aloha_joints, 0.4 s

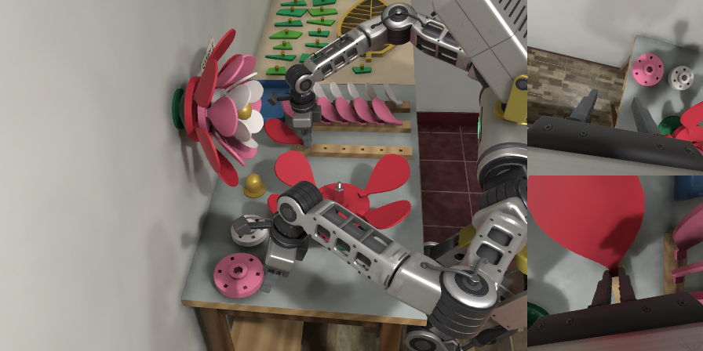R joints 102 24 -117 71 110 -76 33, 536 -163 46, -5 -1 -100, 14 -99 1, 13. L joints 136 71 -123 100 -86 81 33, 471 402 201, 34 4 -94, 13 -99 0, 60. Torso joints 307. Base. Camera 210 1012 1086, 27 -67 -69, -95 -28 -10
[2.366, 1.242, -2.154, 1.745, -1.496, 1.417, 0.579, 0.55, 1.781, 0.425, -2.043, 1.236, 1.912, -1.326, 0.578, 0.12, 0.307, 0.000, 0.000, 0.000]

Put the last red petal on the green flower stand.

[2.122, 0.984, -2.161, 1.624, -1.510, 1.174, 0.720, 0.55, 1.873, 0.422, -2.041, 1.306, 1.967, -1.351, 0.916, 0.08, 0.308, 0.000, 0.000, 0.000]
